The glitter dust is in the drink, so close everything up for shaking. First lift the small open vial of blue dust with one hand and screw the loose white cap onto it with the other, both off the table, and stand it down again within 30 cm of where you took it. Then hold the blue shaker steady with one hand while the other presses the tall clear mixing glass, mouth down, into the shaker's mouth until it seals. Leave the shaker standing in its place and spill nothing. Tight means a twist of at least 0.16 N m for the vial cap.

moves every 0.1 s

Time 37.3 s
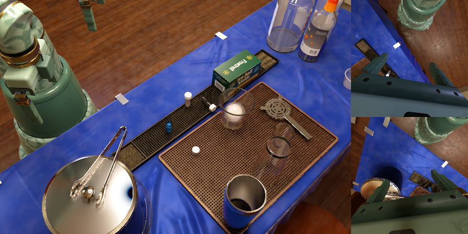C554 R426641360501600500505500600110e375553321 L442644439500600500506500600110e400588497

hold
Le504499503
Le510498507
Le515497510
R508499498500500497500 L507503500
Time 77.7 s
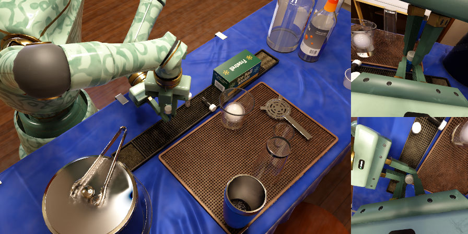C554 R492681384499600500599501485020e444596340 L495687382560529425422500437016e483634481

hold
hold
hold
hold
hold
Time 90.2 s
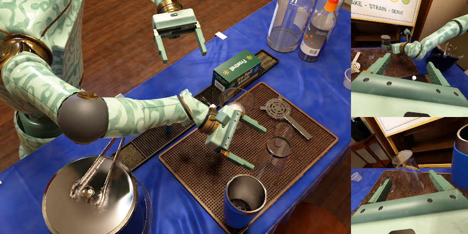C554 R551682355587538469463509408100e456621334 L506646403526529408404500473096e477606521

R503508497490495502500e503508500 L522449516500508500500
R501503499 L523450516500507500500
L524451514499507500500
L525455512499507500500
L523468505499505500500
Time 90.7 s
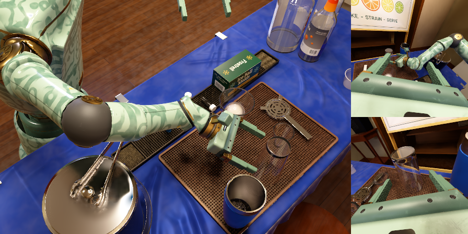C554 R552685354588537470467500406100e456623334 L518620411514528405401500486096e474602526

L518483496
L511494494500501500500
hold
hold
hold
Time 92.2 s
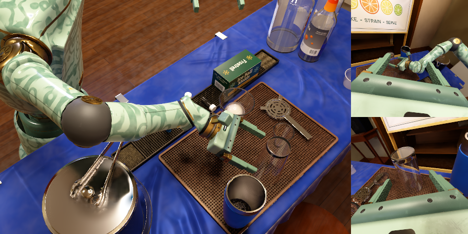C554 R552684354588537470467501406100e456623334 L524616410511528405401500488096e475603521

hold
hold
hold
hold
hold
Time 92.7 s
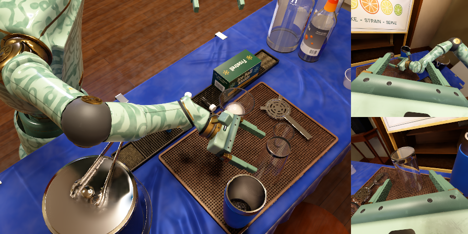C554 R552684354588537470467501406100e456623334 L524616410511528405401500488096e475603521

hold
hold
hold
hold
hold
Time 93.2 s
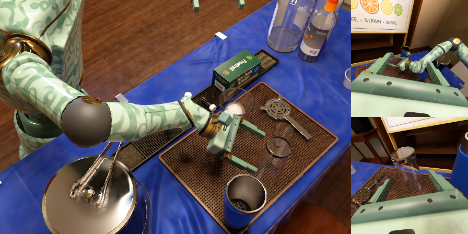C554 R552684354588537470467501406100e456623334 L524616410511528405401500488096e475603521

hold
hold
hold
hold
hold
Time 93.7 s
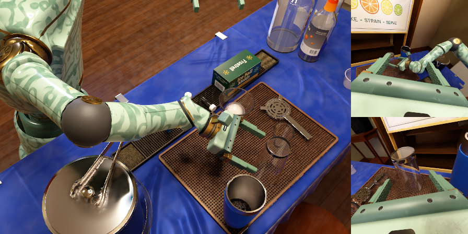C554 R552684354588537470467501406100e456623334 L524616410511528405401500488096e475603521

hold
hold
hold
hold
hold
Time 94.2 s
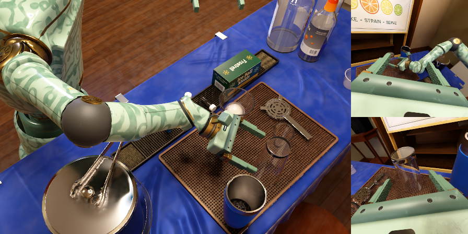C554 R552684354588537470467501406100e456623334 L524616410511528405401500488096e475603521

hold
hold
hold
hold
hold
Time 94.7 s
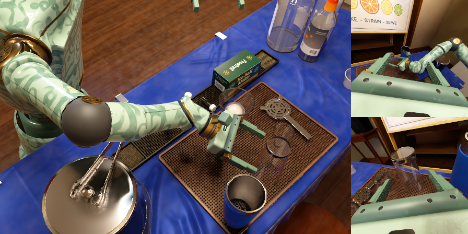C554 R552684354588537470467501406100e456623334 L524616410511528405401500488096e475603521

hold
hold
hold
hold
hold
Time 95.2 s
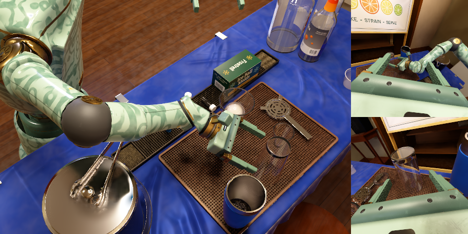C554 R552684354588537470467501406100e456623334 L524616410511528405401500488096e475603521

hold
hold
hold
hold
hold
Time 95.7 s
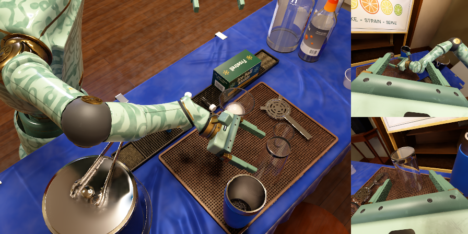C554 R552684354588537470467501406100e456623334 L524616410511528405401500488096e475603521

hold
hold
hold
hold
hold
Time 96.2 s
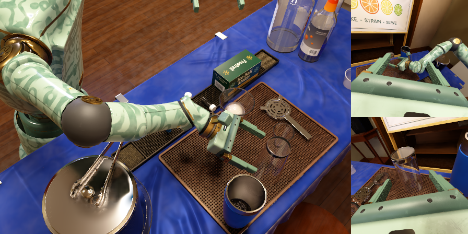C554 R552684354588537470467501406100e456623334 L524616410511528405401500488096e475603521

hold
hold
hold
hold
hold
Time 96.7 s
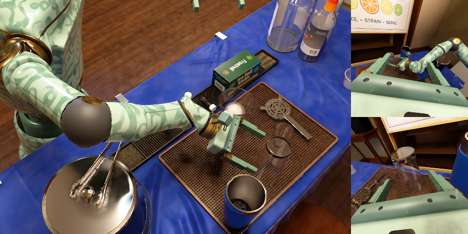C554 R552684354588537470467501406100e456623334 L524616410511528405401500488096e475603521

hold
hold
hold
hold
hold
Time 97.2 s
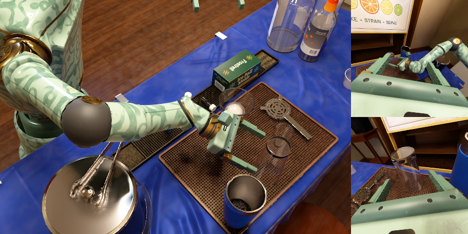C554 R552684354588537470467501406100e456623334 L524616410511528405401500488096e475603521

hold
hold
hold
hold
hold
